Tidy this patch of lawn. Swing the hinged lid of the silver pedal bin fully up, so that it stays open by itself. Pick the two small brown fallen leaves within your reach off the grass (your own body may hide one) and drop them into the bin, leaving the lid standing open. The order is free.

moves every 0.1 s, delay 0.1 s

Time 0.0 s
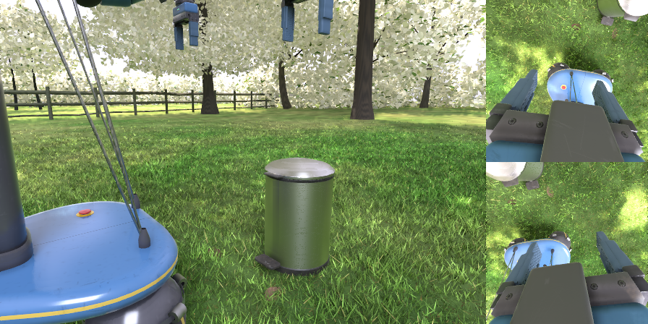C512 R530466430500600500561500421094e456421400 L446457528500600500562500421094e382422487

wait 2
R500503500e500503500 L500503500e500503500
R500507500e500507500 L500507500e500507500
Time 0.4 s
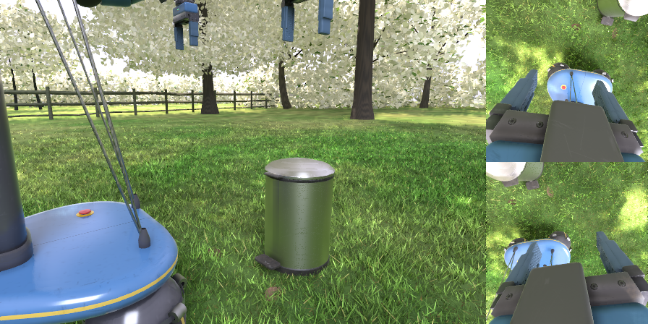C512 R530467430500600500561500421094e456421400 L446457528500600500562500421094e382422487

R500510500e500511500 L500510500e500511500
R500512500e500514500 L500513500e500514500
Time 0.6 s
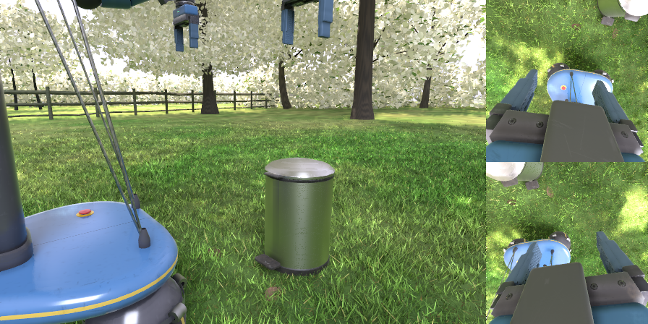C512 R530468430500600500561500421094e456422400 L446458528500600500562500421094e382424487

R500515500e500516500 L500515500e500516500
R500518500e500518500 L500518500e500518500
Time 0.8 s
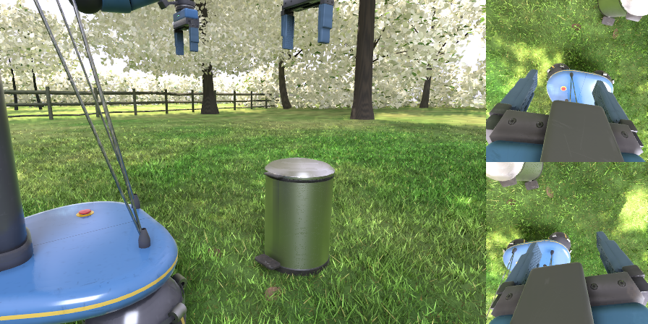C512 R530472430500600500561500421094e456425400 L446462528500600500562500421094e382427487

R500522500e500520500 L500521500e499520500
R500524500e499521500 L500524500e499521499
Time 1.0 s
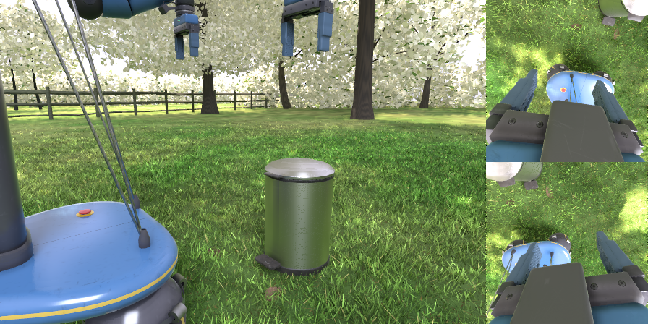C512 R530476430500600500561500421094e456429400 L446467528500600500562500421094e382431487

R500524500e499521500 L500524500e499521499
R500522500e499521500 L500522500e499521499
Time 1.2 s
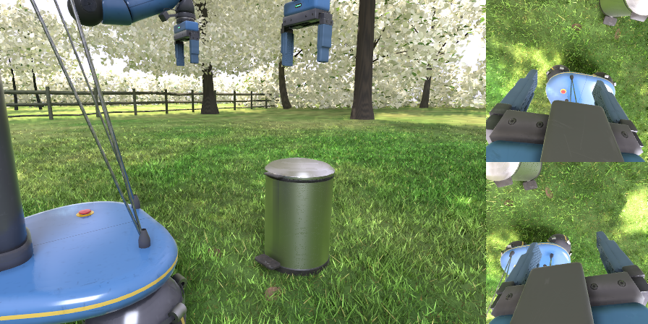C512 R530481430500600500561500421094e456434400 L446471528500600500562500421094e382435486

R499521500e499521500 L500521500e499521500
R500520500e500521500 L500520500e500521500
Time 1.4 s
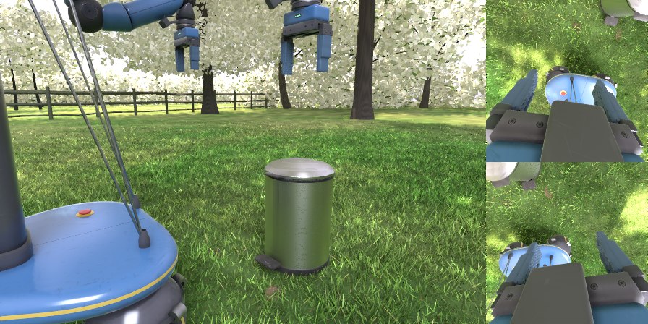C512 R530487430500600500561500421094e456438400 L446477528500600500562500421094e382440486

R500519500e500521500 L500519500e500521500
R500520500e500521500 L500520500e500521500
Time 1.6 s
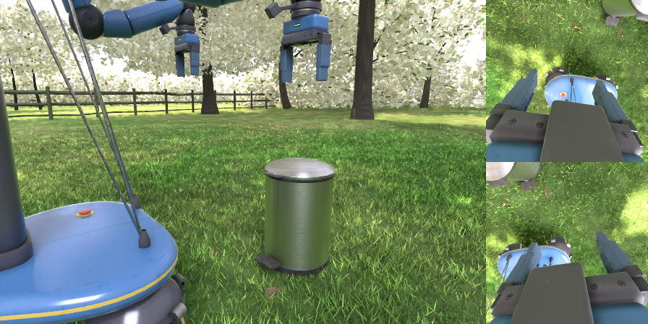C512 R530490430500600500561500421094e456443400 L446481528500600500562500421094e382445486

R500521500e500521500 L500521500e500521500
R500521500e500521500 L500521500e500521500
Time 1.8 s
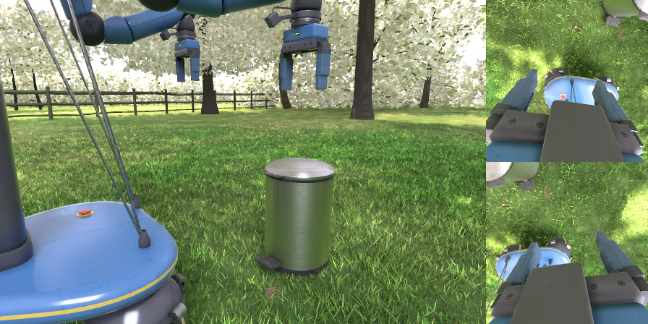C512 R530496430500600500561500421094e456447400 L446486528500600500562500421094e382449486

R500519500e500521500 L500519500e500521500
R500520500e500521500 L500520500e500521500
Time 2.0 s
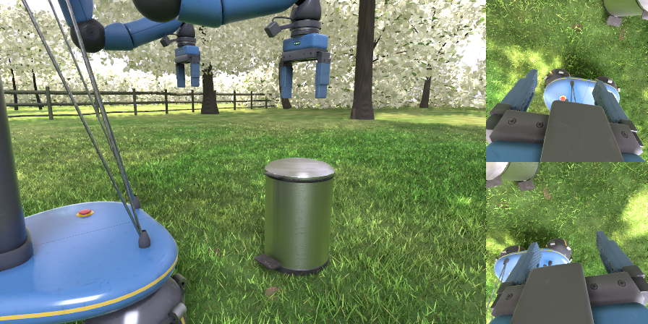C512 R530501430500600500561500421094e456452400 L446491528500600500562500421094e382454486

R500522500e500521500 L500522500e499521500
R500521500e500521500 L499521499e499521500
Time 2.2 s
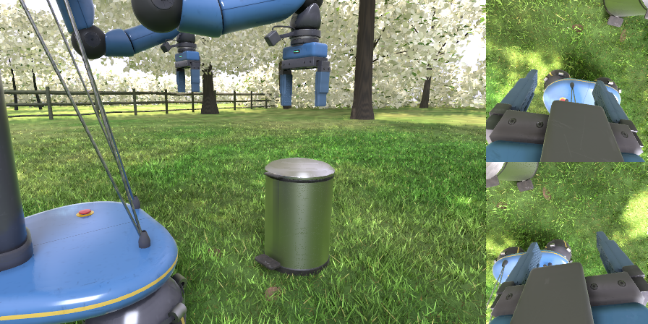C512 R530505430500600500561500421094e456457400 L446496528500600500562500421094e382459486

R500519500e500521500 L500519499e500521500
R500520500e500521500 L500520500e500521500
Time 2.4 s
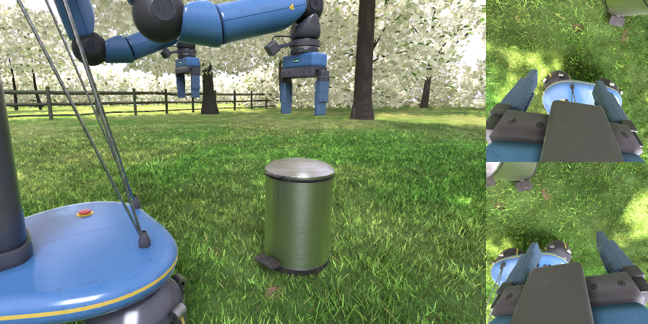C512 R530510430500600500561500421094e456461400 L445500528500600500562500421094e382463486

R500520500e500521500 L500520500e500521500
R500522500e500521500 L500522500e500521500
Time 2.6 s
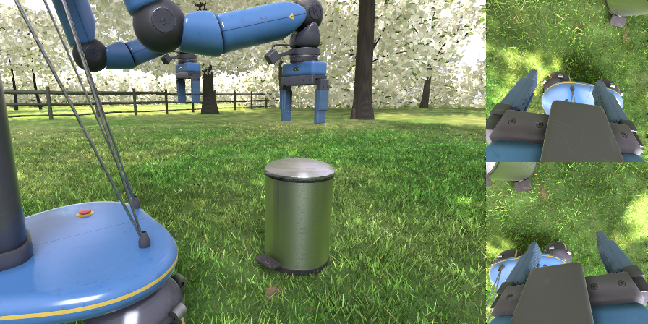C512 R530515430500600500561500421094e456466400 L446505528500600500562500421094e382468486

R500521500e500521500 L500521500e500521500
R500519500e500521500 L500519500e500521500
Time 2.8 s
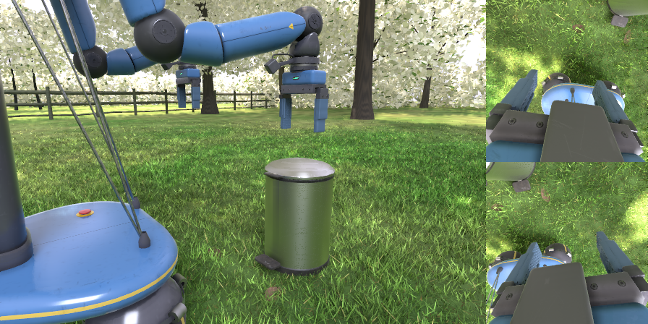C512 R530520430500600500561500421094e456471400 L446510528500600500562500421094e382473486

R500520500e500521500 L500520500e500521500
R500520500e500521500 L500520500e500521500
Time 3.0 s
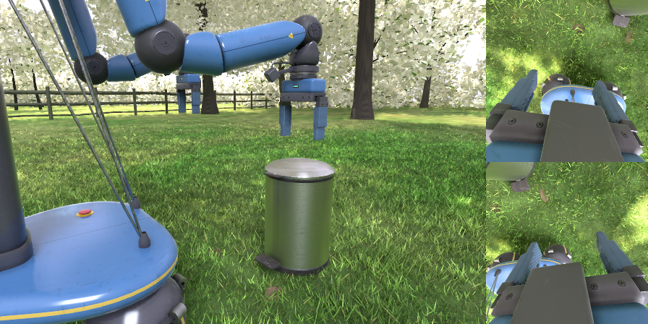C512 R530524430500600500561500421094e456475400 L446514528500600500562500421094e382477486

R499521500e499521500 L500521500e500521500
R500522500e499521500 L500522500e500521500
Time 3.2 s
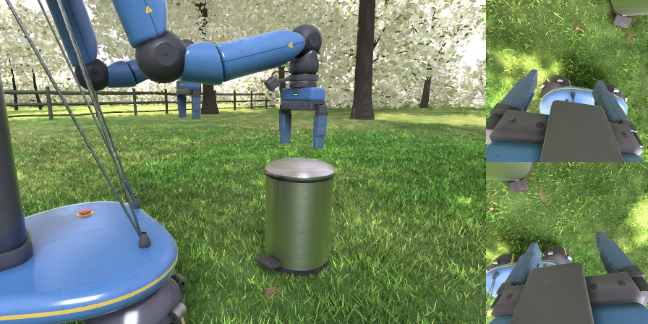C512 R530529430500600500561500421094e456480400 L446519528500600500562500421094e382482486

R500520500e500521500 L500520500e500521500
R500519500e500521500 L500520500e500521500
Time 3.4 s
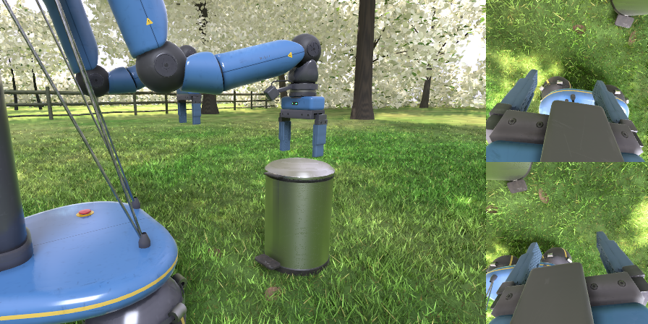C512 R530534430500600500561500421094e456485400 L446524528500600500562500421094e382487486

R500520500e500521500 L500520500e500521500
R500521500e500521500 L500520500e500521500
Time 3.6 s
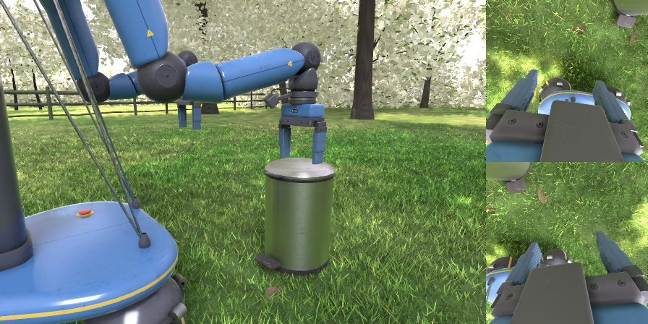C512 R530538430500600500561500421094e456489400 L446528528500600500562500421094e382491486

R500521500e500521500 L500521500e500521500
R500520500e500521500 L500521500e500521500
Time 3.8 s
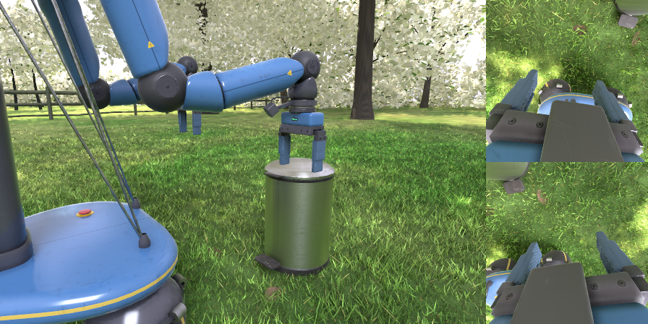C512 R530543430500600500561500421094e456494400 L446533528500600500562500421094e382496486

R500520500e500521500 L499520500e500521500
R500521500e500521500 L500521500e500521500
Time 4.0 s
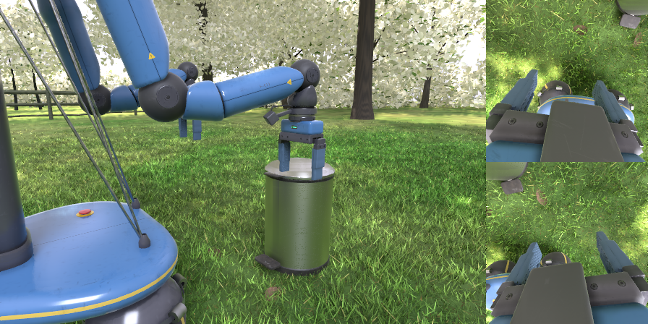C512 R530547430500600500561500421094e456499400 L446538528500600500562500421094e382501486

R500521500e500521500 L500521500e500521500
R500521500e500521500 L500521500e500521500
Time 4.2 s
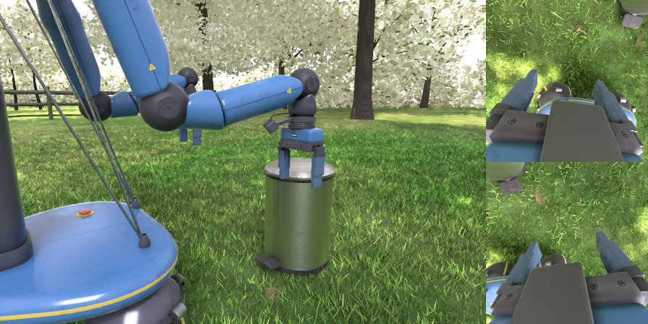C512 R530552430500600500561500421094e456503400 L446542528500600500562500421094e382505486

R500520500e500521500 L500520500e500521500
R500520500e500521500 L500520500e500521500
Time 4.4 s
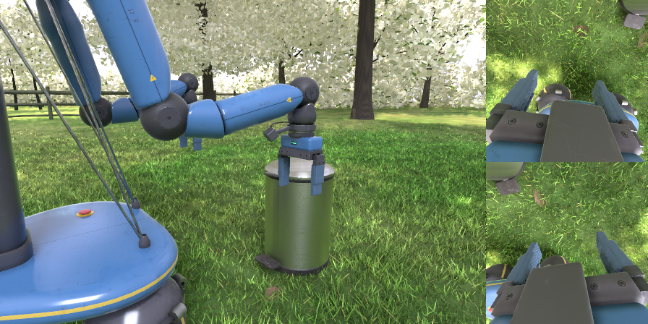C512 R530557430500600500561500421094e456508400 L446547528500600500562500421094e382510486

R500518500e500521500 L500518500e500521500
R500515500e500520500 L500515500e501520501
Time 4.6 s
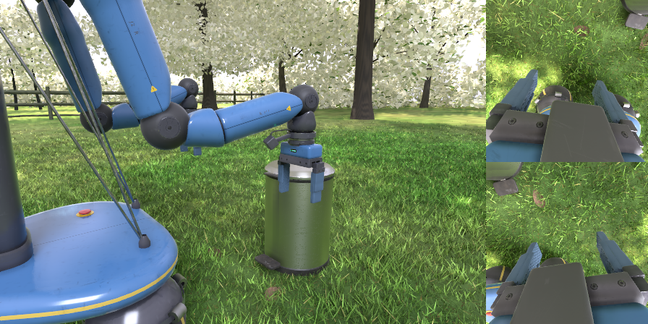C512 R530561430500600500561500421094e456513400 L446551528500600500562500421094e382515486

R500512500e500516500 L500512500e501516501
R500509500e500511500 L500509500e500511500
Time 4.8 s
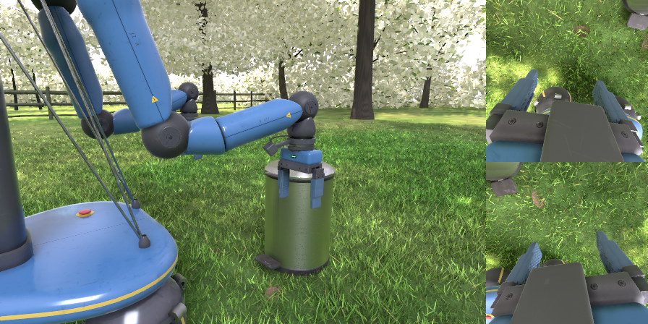C512 R530564430500600500561500421094e456517400 L446554528500600500562500421094e382519486

R500506500e500506500 L500506500e500506500
hold
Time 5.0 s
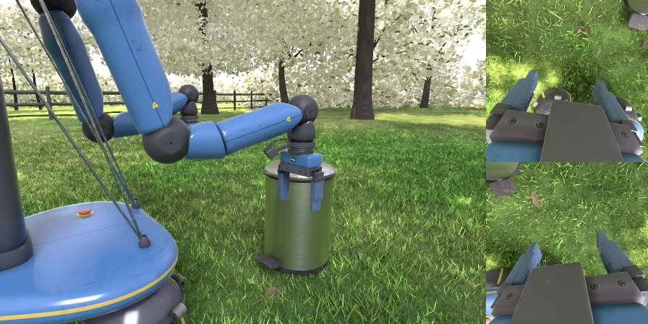C512 R530566430500600500561500421094e456520400 L446556528500600500562500421094e382522487

hold
hold
hold
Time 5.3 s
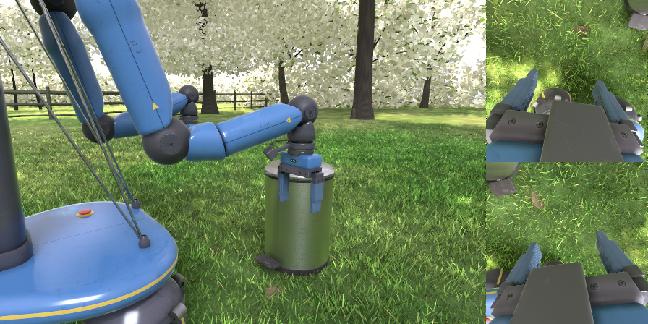C512 R530566430500600500561500421094e457520400 L446556528500600500562500421094e382522487

R498500506500495497500
R497499515499489493495
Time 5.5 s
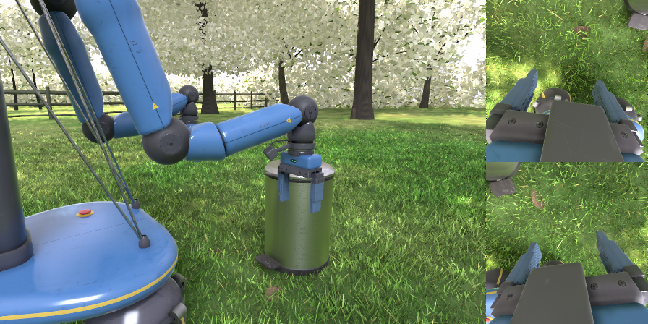C512 R530566430501600500562500422094e457520400 L446556528500600500562500421094e382522487

R495498524498484489500
R495498530498479487491
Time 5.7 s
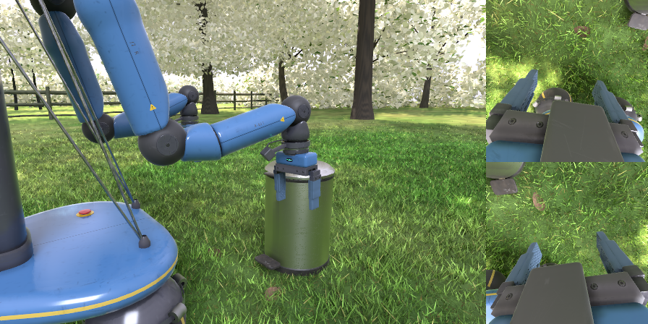C512 R529566434507600499570494429094e454521401 L446556528500600500562500421094e382522487

R494498534499476486500
R494498535499476485496
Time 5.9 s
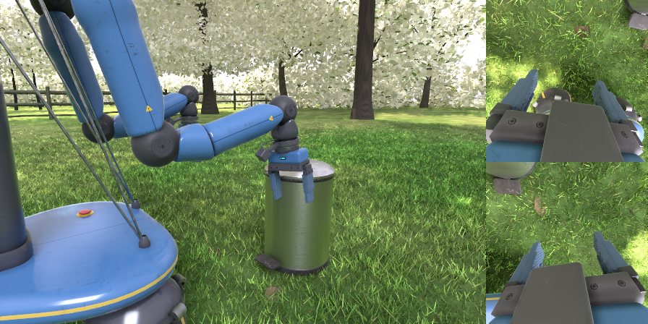C512 R528565441517598500580486442085e451522401 L446556528500600500562500421094e382522487

R494497536498476484500
R493496536498476485497
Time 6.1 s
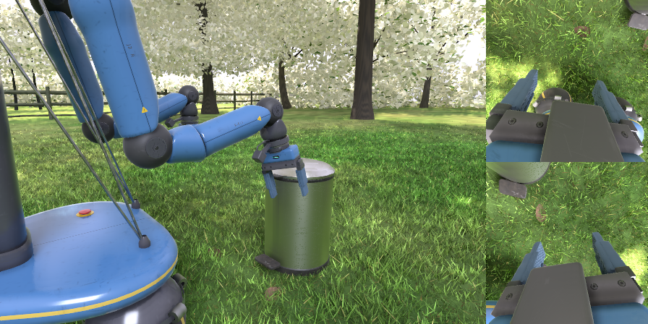C512 R526565449529596503587475457081e447522401 L446556528500600500562500421094e382522487

R492496536499476485500
R493497537499475485500
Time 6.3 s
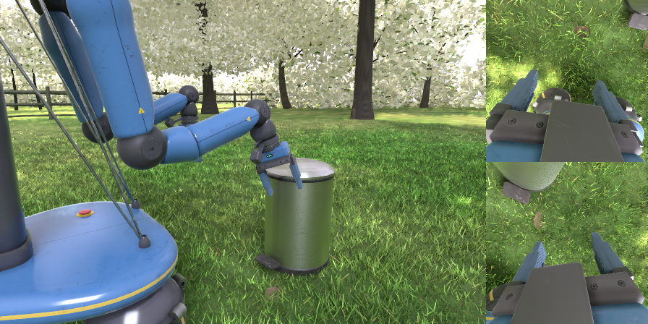C512 R525564457539592508590464475078e444523401 L446556528500600500562500421094e382522487

R493497537499476485500
R493496537499476485500
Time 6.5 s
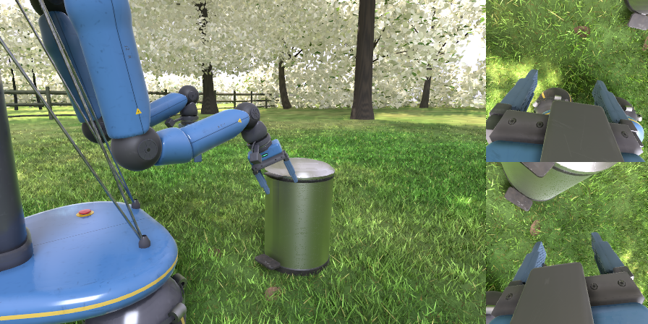C512 R523563465547587515588454492078e441523400 L446556528500600500562500421094e382522487

R492496537498476485500
R491496537498476485497
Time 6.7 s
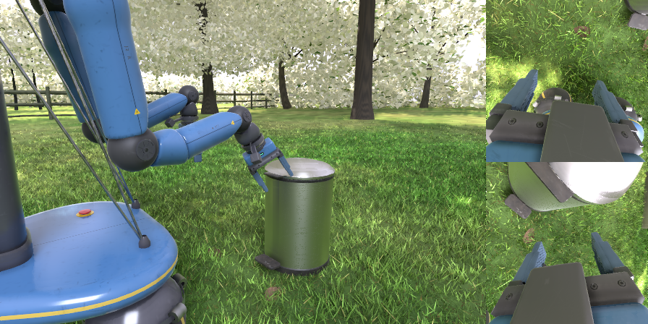C512 R522562474553582523582444509078e439524400 L446556528500600500562500421094e382522487

R491496537499476485497
R491496535499477486500
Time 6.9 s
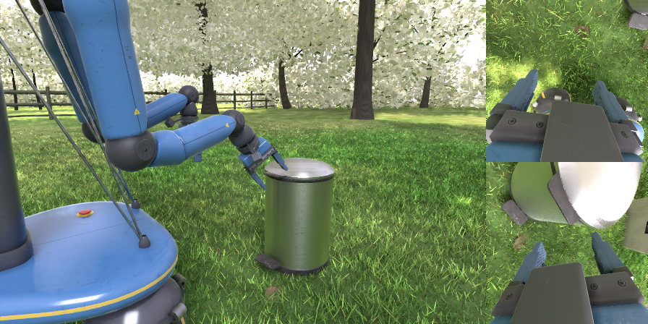C512 R519561482557576532572435524078e438524400 L446556528500600500562500421094e382522487

R492497528499481489497
R495497521500487492497
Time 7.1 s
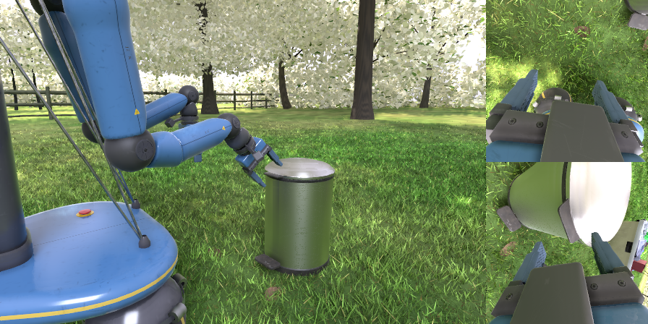C512 R518561489559570541560429536075e438524400 L446556528500600500562500421094e382522487

R497498511500493496500
R499499503
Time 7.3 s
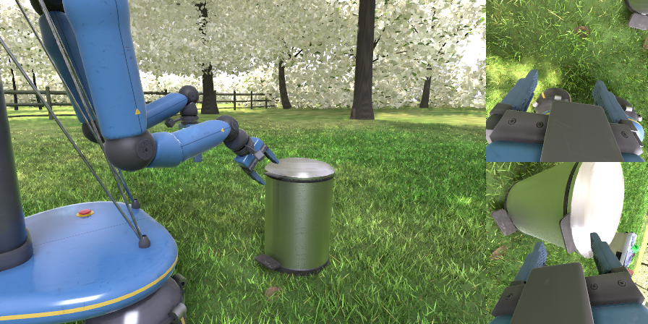C512 R517560493559567545553426541075e438524400 L446556528500600500562500421094e382522487

hold
hold
hold
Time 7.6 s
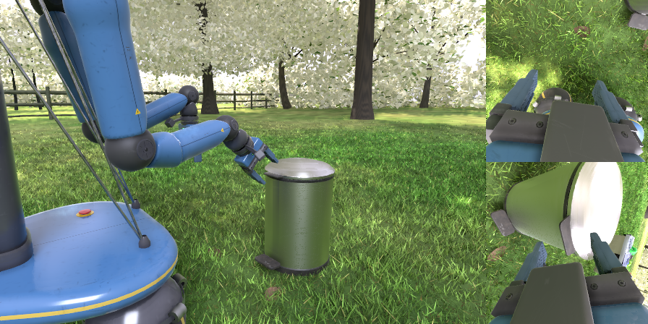C512 R517560493558567546553426541075e438524400 L446556528500600500562500421094e382522487

hold
R507501505
R515502511
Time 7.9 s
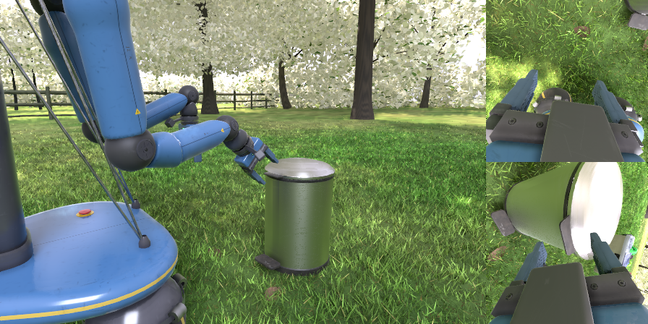C512 R517560493558567546553426541075e438524400 L446556528500600500562500421094e382522487

R519501515500501500500
R519496514
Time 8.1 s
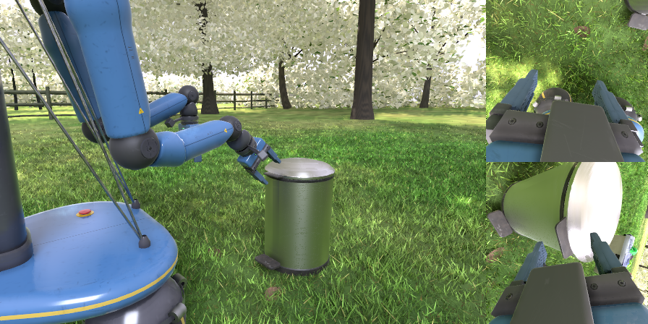C512 R519561495558567546553426541075e440523403 L446556528500600500562500421094e382522487

R513483509500500499500
R506470505501500499496
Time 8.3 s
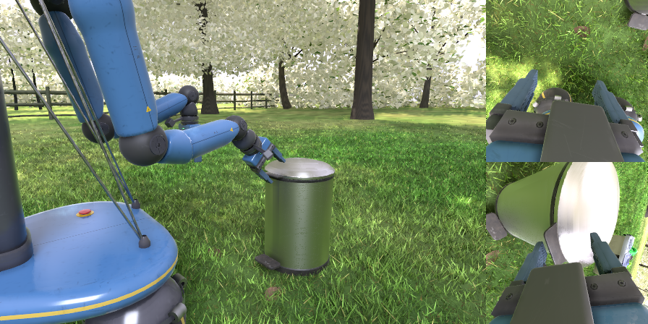C512 R524560499559567545553426541075e443522407 L446557528500600500562500421094e382522487

R505458505
R507453506501500499490
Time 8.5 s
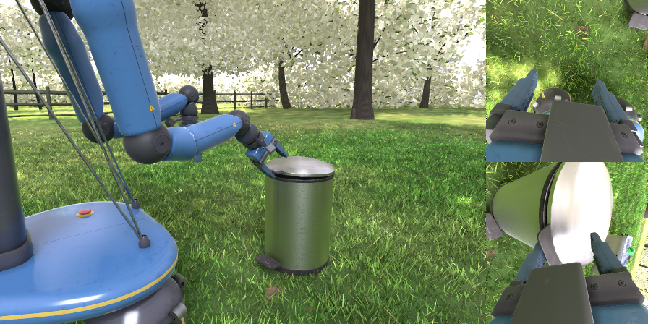C512 R525554500559567546553425541075e444522408 L446557528500600500562500421094e382522487

R511450508501500498500
R514449511501500498493
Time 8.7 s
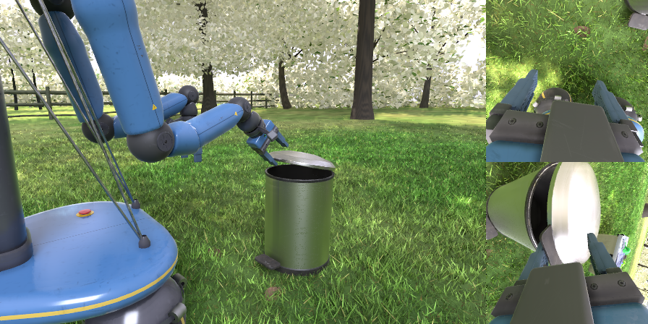C512 R527544501559566546552425540066e446521411 L446556528500600500562500421094e382522487

R519450514
R523453517501500499493
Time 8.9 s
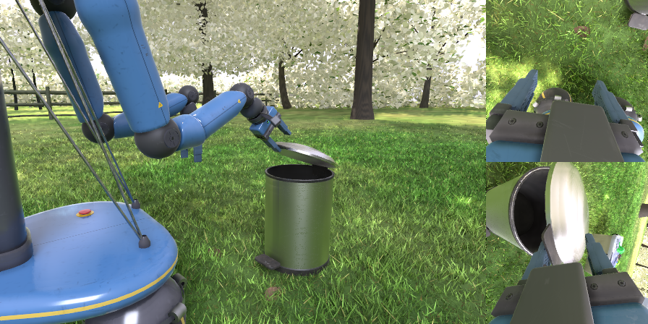C512 R530534503560565546551424540059e449519415 L446556528500600500562500421094e382522487

R526458520502500498500
R529462523502501498493
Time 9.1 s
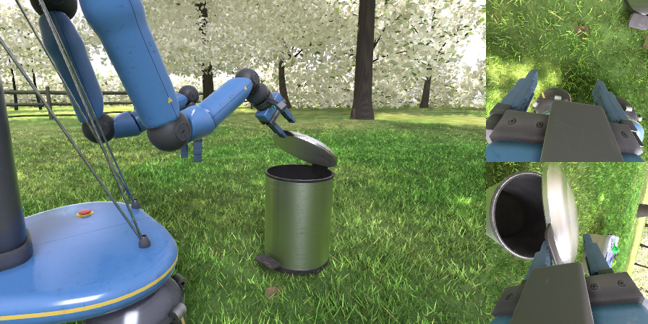C512 R533526506560565547551424540053e454516421 L446556528500600500562500421094e382522487

R533466525
R535470527501500498497
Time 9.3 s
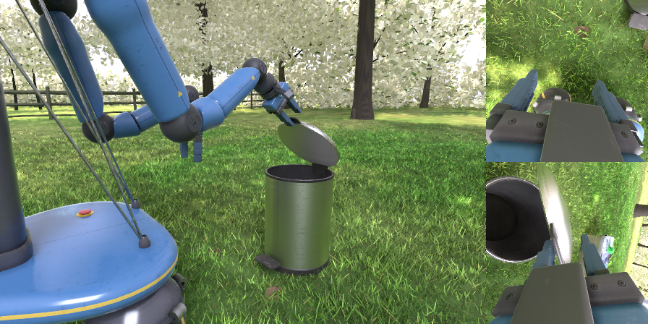C512 R539517511561563547550423539046e460512427 L446556528500600500562500421094e382522487

R537475528
R538480529501500499500
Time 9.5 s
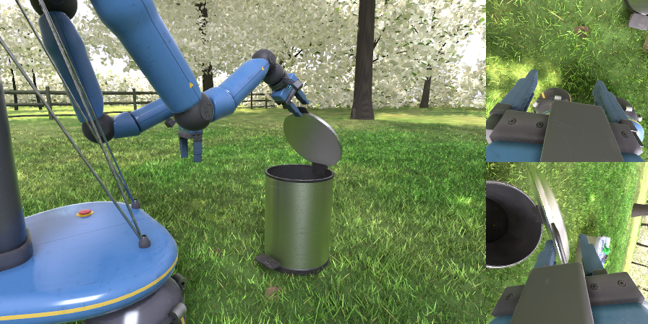C512 R549508518562562548549422538042e467505434 L446556528500600500562500421094e382522487

R537487529502500498500
R534493527
